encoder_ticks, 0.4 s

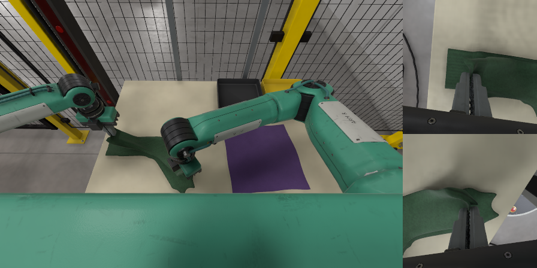R joints 70 9 -94 123 -110 95 -10, 315 50 897, 0 -1 -100, -83 -56 1, 2. L joints 66 69 -81 121 76 -84 54, 459 339 899, -1 1 -100, 1 -100 -1, 3. Torso joints 662. Base. Head 0 58. Camera 123 3 1438, 52 0 -85, 0 -100 0
2845,2155,974,3448,792,3128,1934,2,2798,2831,1127,3430,2908,1097,2657,3,662,0,0,2048,2049,2713

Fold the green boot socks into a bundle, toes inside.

2795,2129,905,3422,718,3095,1935,4,2753,2857,1071,3437,2844,1172,2676,5,663,0,0,2048,2048,2713
